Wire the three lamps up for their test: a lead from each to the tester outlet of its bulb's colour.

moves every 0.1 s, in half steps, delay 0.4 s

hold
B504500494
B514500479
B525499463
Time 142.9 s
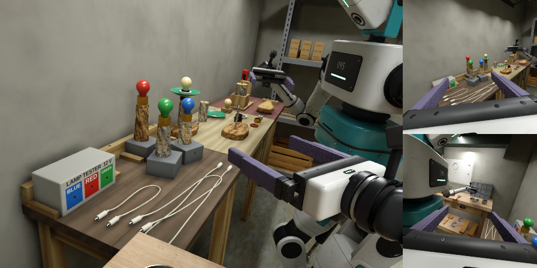C521 R573542504492507401400498508128e637583565 L535548368452507588588494548128e631567339

R496502502 L494502504 B530499457
B526499463
B514500479
hold
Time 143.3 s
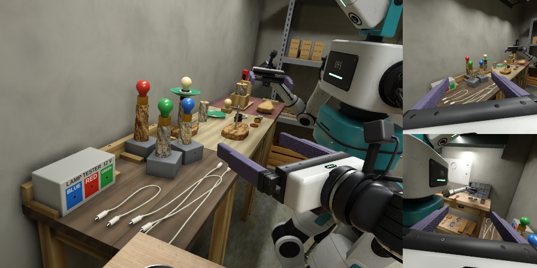C521 R571542507488507401401498512128e638583566 L528548372456507590589494544128e626567340

L506498496
hold
hold
R498500500
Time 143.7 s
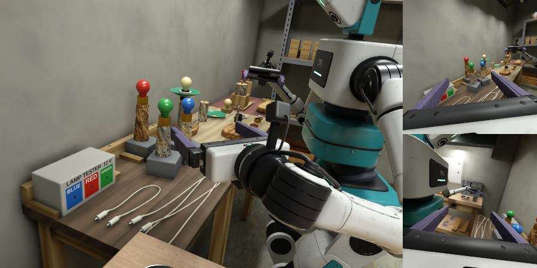C521 R566542514479507403402498521128e639583567 L510548385465507593593494536128e602567344

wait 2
L488508505500492496492
L476518509498482492479
L467526514497474488500
L459530516497468486466
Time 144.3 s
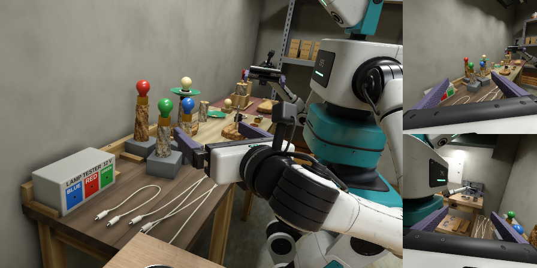C521 R567542514479507402402498521128e639583567 L512548384464507593593494536128e603567343

L455532516497466484500
L455530514495466484483
L457528514495466484500
L457526514495466482487
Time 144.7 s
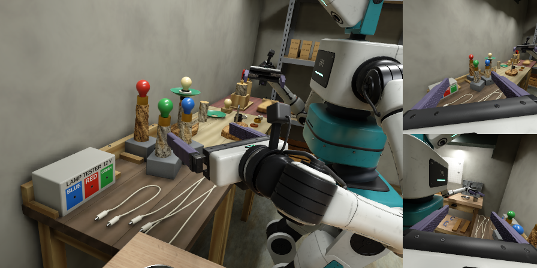C521 R567542514479507402402498521128e639583567 L507551386454510588588490547120e607569345

L457524512497466482500
L456524510495468482487
L456522510495468482500
L456520510495468482488e466454472
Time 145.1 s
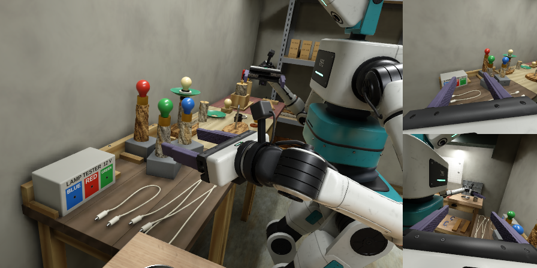C521 R567542514479507402402498521128e639583567 L497558390435520573571482568082e612569345

L459520512495468482500e451472485
L456518510495466482489e438492499
L458520506495466482500e429510516
L458520504493466482500
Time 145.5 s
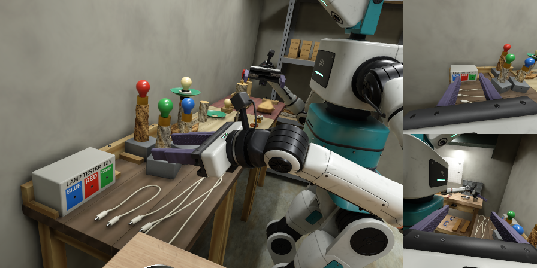C521 R567542514479507402402498521128e639583567 L487563393423532555549477584056e610560338

L460524508493466482500
L462526510493466482500
L465530512493468484500
L467532514491468484500
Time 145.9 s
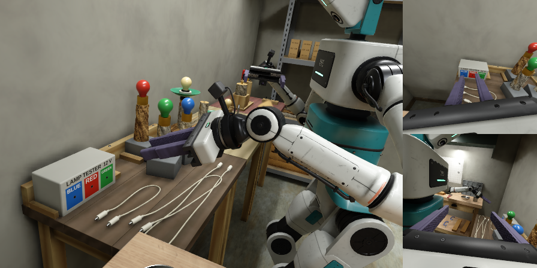C521 R567542514479507402402498521128e639583567 L478568395417545533524475594033e598558338

L469536516491466486500
L473540519491468488500e431498552
L477544519493470490500e431450512
L481544513494470492500e432428502
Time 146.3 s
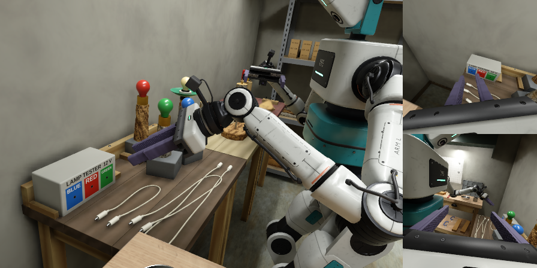C521 R567542514479507402402498521128e639583567 L470573398418557510497479598033e580565349

L485552513494470492500e433434518
L485560517492468492500e432450542
L485566521492466492500e435468563
L485570523494466494500e444484581
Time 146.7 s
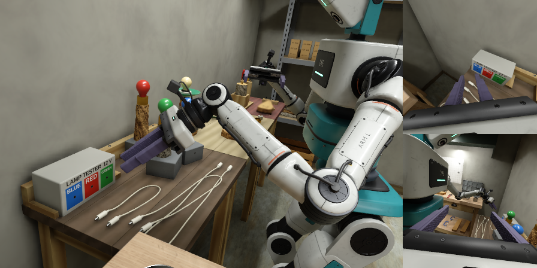C521 R567542514479507402402498521128e639583567 L464582402424564486472487595033e564564360

L489572523494466496500e455498590
L491572524494466498500e465506598
L493560522496472498500e475506589
L497540514496482498500e485500563
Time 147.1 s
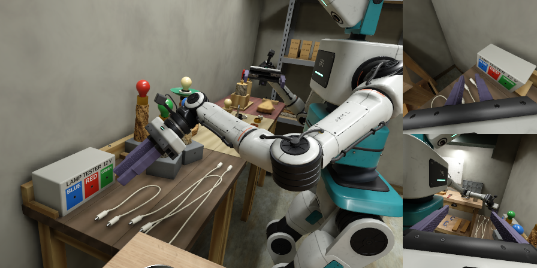C521 R567542514479507402402498521128e639583567 L460594405434566464448495585033e549553369

L498522504498490500500e494498532
hold
L500502500
hold
